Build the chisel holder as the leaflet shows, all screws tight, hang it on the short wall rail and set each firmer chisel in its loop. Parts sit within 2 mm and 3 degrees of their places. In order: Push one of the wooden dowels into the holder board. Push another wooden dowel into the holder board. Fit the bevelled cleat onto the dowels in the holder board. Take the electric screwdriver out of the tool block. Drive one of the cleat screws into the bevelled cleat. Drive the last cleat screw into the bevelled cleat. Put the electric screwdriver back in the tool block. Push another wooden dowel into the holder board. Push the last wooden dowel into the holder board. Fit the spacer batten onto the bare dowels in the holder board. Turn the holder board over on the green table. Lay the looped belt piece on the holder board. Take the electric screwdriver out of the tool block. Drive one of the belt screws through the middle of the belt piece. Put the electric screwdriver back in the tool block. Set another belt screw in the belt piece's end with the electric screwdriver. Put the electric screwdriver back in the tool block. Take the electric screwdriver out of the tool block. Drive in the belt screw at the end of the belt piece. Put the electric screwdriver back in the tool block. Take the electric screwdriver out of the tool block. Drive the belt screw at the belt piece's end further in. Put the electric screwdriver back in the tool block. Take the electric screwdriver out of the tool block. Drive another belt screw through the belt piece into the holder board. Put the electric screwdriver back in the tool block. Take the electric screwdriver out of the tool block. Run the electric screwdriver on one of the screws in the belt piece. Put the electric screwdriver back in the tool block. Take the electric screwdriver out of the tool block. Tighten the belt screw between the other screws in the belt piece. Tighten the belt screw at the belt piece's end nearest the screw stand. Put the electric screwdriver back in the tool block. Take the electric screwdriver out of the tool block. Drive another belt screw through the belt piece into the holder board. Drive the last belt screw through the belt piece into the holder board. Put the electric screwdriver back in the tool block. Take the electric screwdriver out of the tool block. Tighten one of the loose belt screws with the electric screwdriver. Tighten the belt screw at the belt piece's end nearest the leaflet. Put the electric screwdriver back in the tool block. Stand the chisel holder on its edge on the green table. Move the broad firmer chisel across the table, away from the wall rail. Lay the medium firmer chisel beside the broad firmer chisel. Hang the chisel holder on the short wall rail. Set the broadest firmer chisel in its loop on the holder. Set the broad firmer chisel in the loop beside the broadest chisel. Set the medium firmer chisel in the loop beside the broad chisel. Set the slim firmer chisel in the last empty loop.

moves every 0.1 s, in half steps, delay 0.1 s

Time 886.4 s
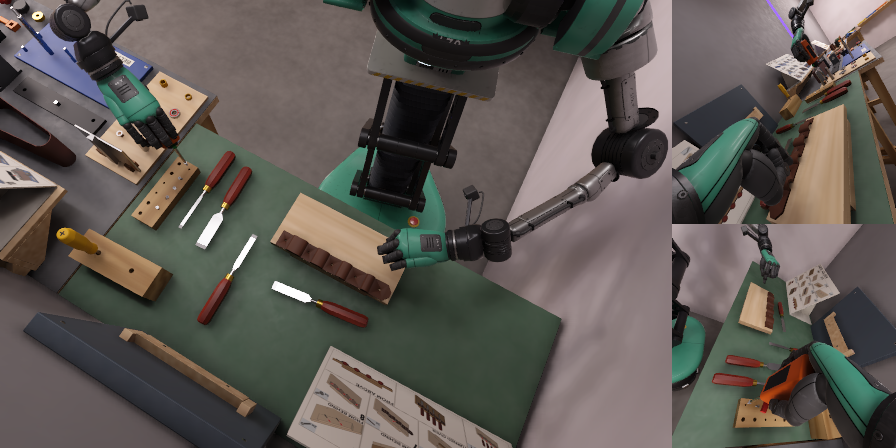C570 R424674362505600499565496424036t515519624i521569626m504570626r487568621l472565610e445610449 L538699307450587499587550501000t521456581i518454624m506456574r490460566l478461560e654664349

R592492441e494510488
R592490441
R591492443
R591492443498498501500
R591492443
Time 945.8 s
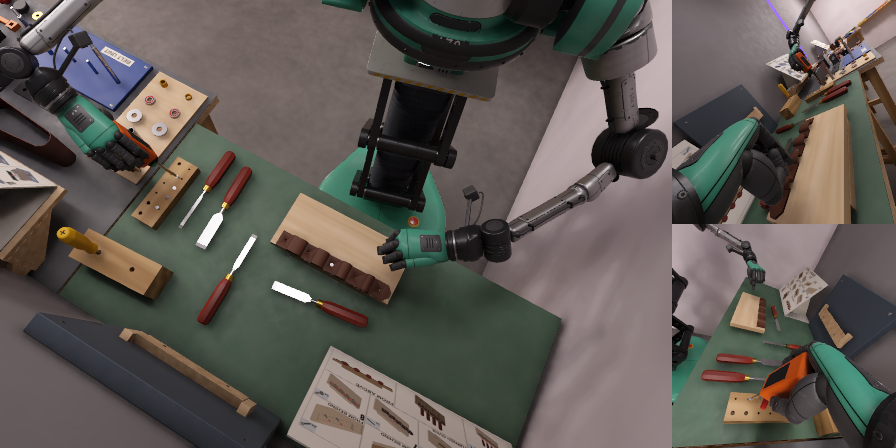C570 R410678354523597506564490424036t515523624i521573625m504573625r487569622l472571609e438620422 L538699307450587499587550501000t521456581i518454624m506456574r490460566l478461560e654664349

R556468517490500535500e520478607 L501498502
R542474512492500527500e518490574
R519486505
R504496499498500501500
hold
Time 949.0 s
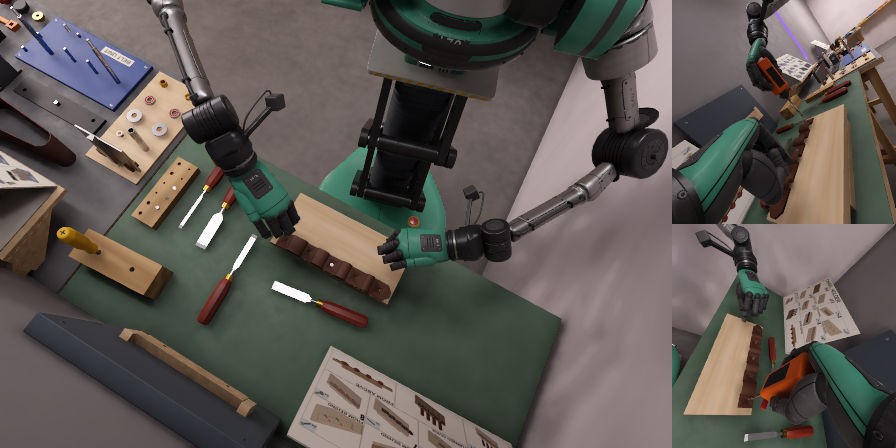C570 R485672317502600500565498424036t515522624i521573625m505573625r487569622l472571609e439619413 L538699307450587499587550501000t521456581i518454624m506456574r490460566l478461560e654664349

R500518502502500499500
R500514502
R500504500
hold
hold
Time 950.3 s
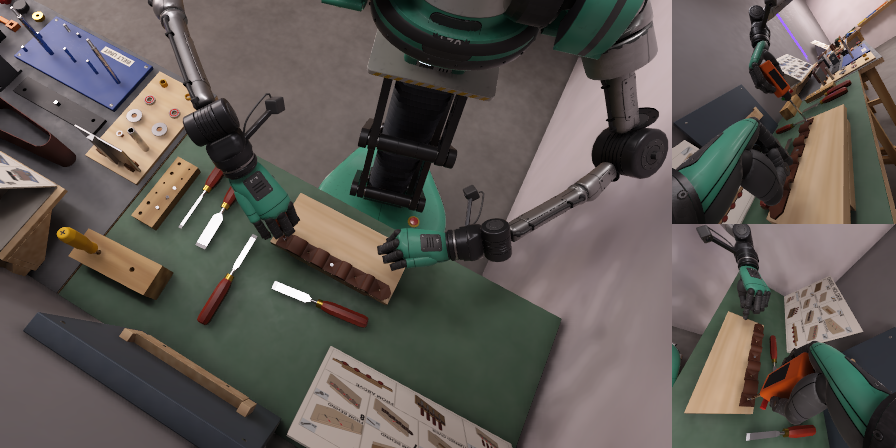C570 R484674318502600500565498424036t515522624i521573625m505573625r487569622l472571609e439620413 L538699307450587499587550501000t521456581i518454624m506456574r490460566l478461560e654664349

R502498500
R502500500
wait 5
R501502502
R501508504
hold
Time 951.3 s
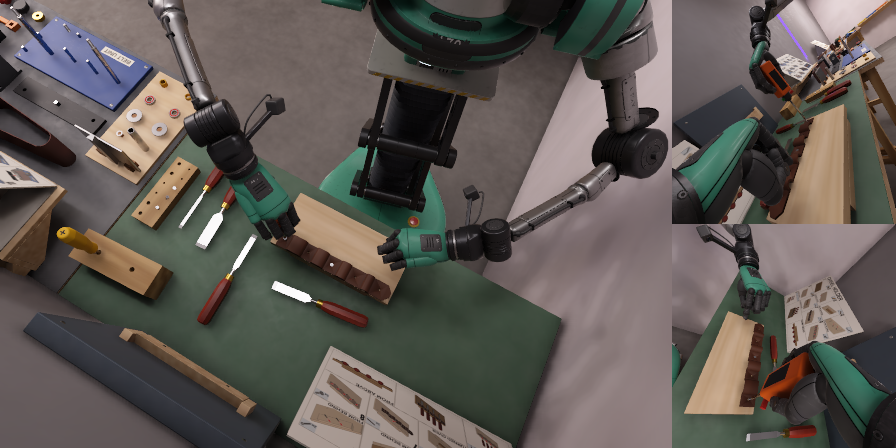C570 R485675318502600500565498424036t515522624i521573625m505573625r487569622l472571609e439620413 L538699307450587499587550501000t521456581i518454624m506456574r490460566l478461560e654664349

hold
hold
hold
hold
R500500498
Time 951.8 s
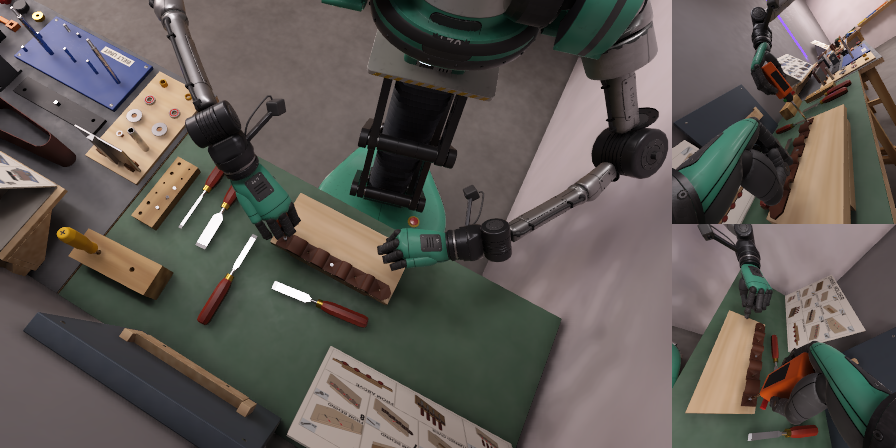C570 R485676318502600500565498424036t515522624i521573625m505573625r487569622l472571609e439620414 L538699307450587499587550501000t521456581i518454624m506456574r490460566l478461560e654664349

hold
hold
hold
hold
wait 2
R500502500 L494524519501500496500
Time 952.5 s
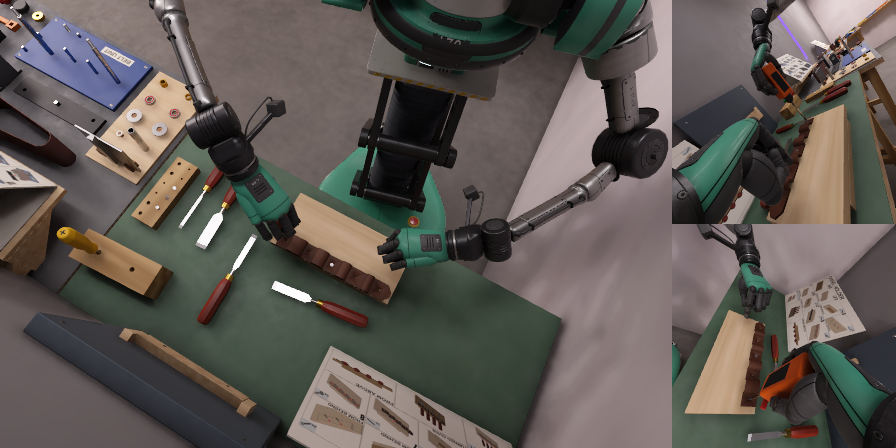C570 R485677318502600500565498424036t515522624i521573625m505573625r487569622l472571609e439620413 L538699307450587499587550501000t521456581i518454624m506456574r490460566l478461560e654664349

R500504500 L487550540500500490500e494504499
R501506502 L482562551501502486500
R501506502 L483556545499500485500
L489544528
R500508500 L496528509
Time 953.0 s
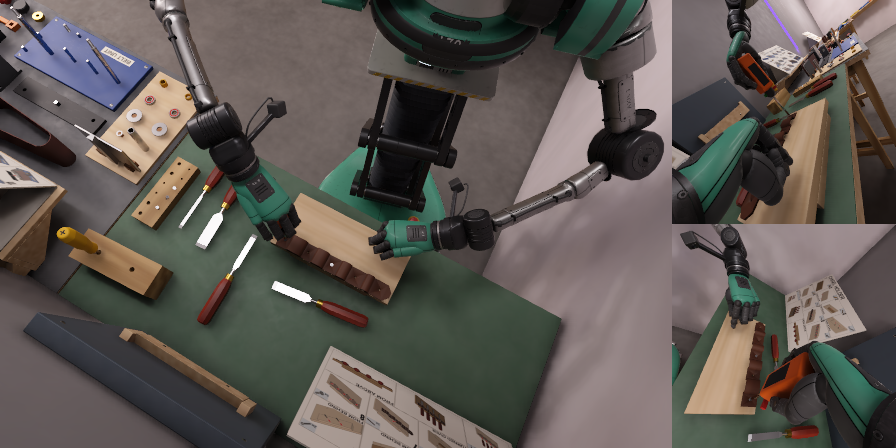C570 R485677318502600499565498424036t515522624i521573625m505573625r487568622l472571609e439620413 L536710316458591499591542501000t521456581i518454624m506456574r490460566l478461560e653665349

R500510500 L500522498
L500518498
R500514502502500499500t507540482i499479494m499483496r501495499l500496500
R500518500r501495499 Li499498501
R498522500t509539483r501498500
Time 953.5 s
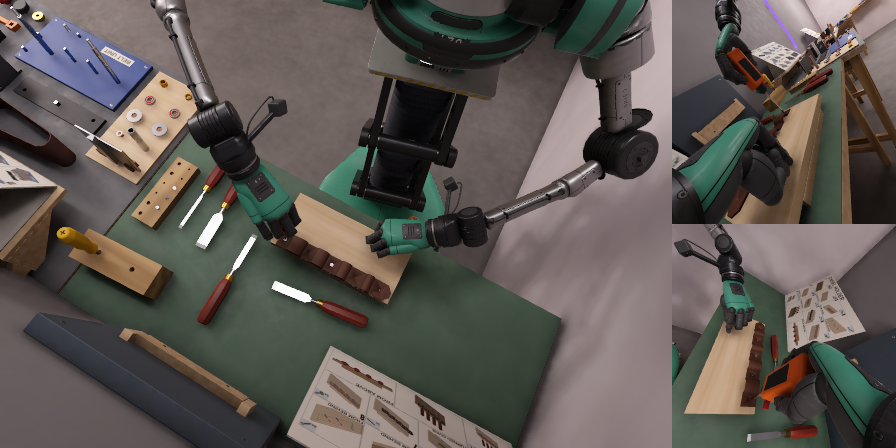C570 R485677318501600499565498424031t510527623i521571625m505574625r487563621l472570609e439620413 L535714317458591498591542501000t521456580i518454624m506456574r490460566l478461560e652667350

R498526500i499478494m500481494r500504501
R498530500
R500532502m501480494
R500534502r501502500l500499500
R498538501t509540483i499477493r501499499
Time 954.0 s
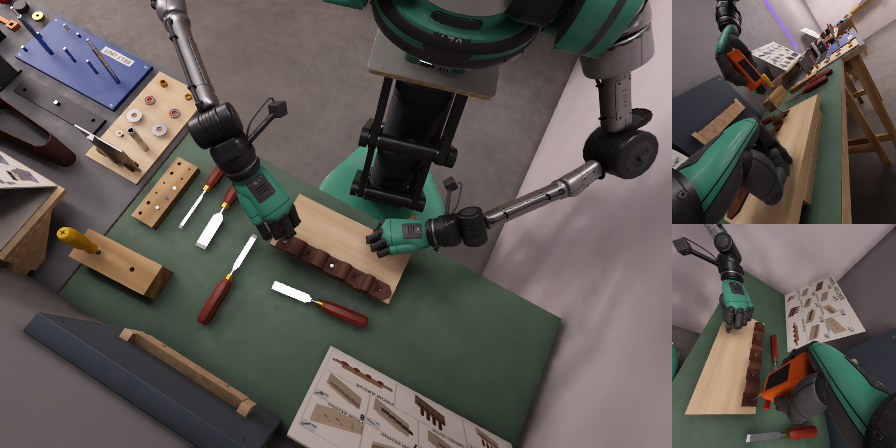C570 R485677317501600498565498424031t511527623i521571625m504574626r486563622l472567609e439620413 L535714317458591498591542501000t521456581i517452625m506456574r490460566l478461560e652667350

R497542503m500479493r502497499
R497546503r502496498l500499500
R497546505r502499499
Rt509540482r501502500
R496502493500500498500 L497502495500500500500
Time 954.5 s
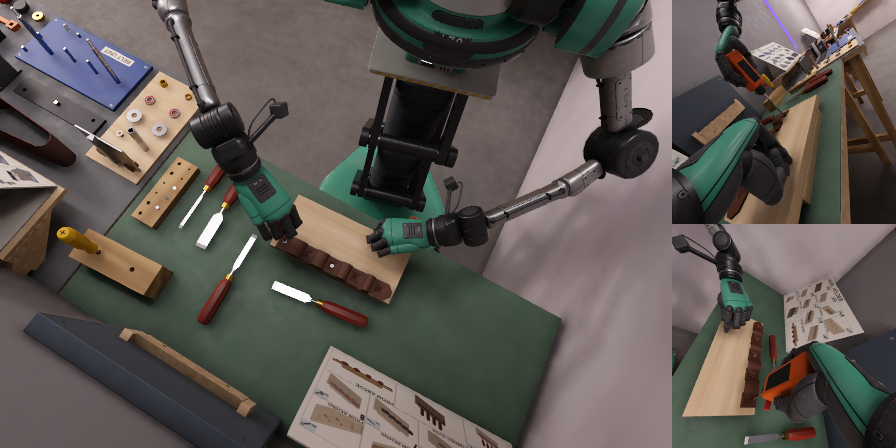C570 R485677317501600497565497424031t511527623i522571624m505574627r487560621l472565609e439621413 L536714318458591498591542501000t521456581i517452625m506456574r490460566l478461560e652667351

Rr501501500
L497504495
Ri498477493m499479493r501498499
Rl500499500
Rt510541482
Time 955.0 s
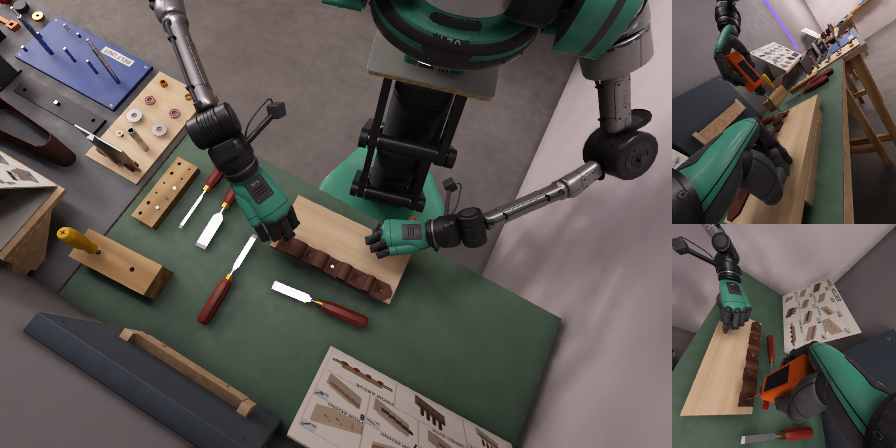C570 R484676316501600496566497425031t510527623i522571625m505575627r487561621l472565609e439620413 L535714317458591498591542501000t521456581i517452625m506456574r490460566l478461560e652667351

Rm500478493
hold
hold
Rr501501500
hold
